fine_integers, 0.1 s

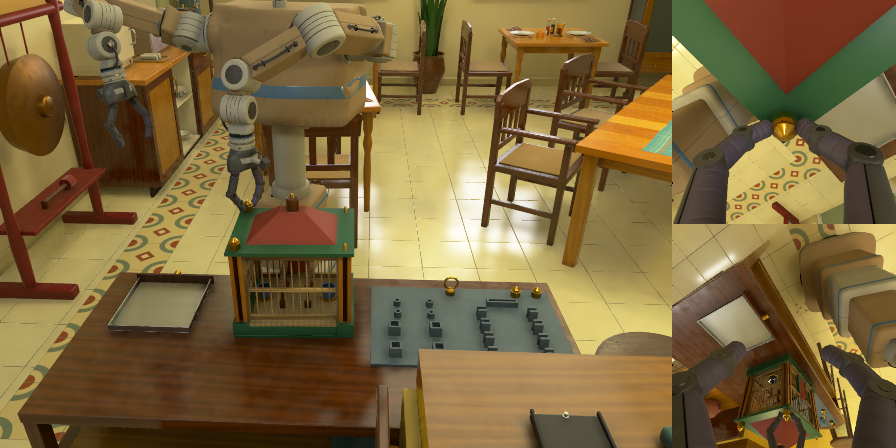R 325 -304 359, 7 24 -97, -96 26 0, 69, tips 0 -43 146, 0 42 147. L 400 56 251, 0 0 -100, 93 -36 0, 18, tips 0 18 145, 0 -17 146. Base. Camera 1515 664 854, -84 -29 -47, -32 95 -1
32501,-30400,35898,-17826,23325,2218,6898,0,-4311,14624,0,4247,14680,40033,5582,25138,-25873,-17733,9,1826,0,1827,14537,0,-1659,14611,0,0,0

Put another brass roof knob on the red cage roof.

32496,-30386,35885,-17831,23332,2214,6930,0,-4336,14625,0,4283,14682,40049,5664,25111,-29257,-11277,-3,314,0,726,14135,0,-32,13986,-7,3,5
